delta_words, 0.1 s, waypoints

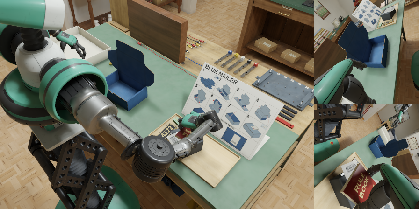R 149 880 710, 22 95 25, -78 1 63, 86, tips 15 -3 125, 23 98 125, 6 98 125, -10 42 56, -22 42 51. L -459 806 1183, 0 100 0, -100 0 4, 96, tips 15 12 123, 24 -106 124, 6 -106 125, -10 -40 66, -22 -39 60. Base. Camera 1847, 0 71 71, 100 0 0

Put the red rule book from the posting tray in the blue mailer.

R left 45 up 1 away 44 tipaway 1 tipleft 1 close 15t500514501i500494501m500492500r501499500l501498501 L left 1 tipaway 0t500500500i500500500m500500500r500500501l500500500 B500500500
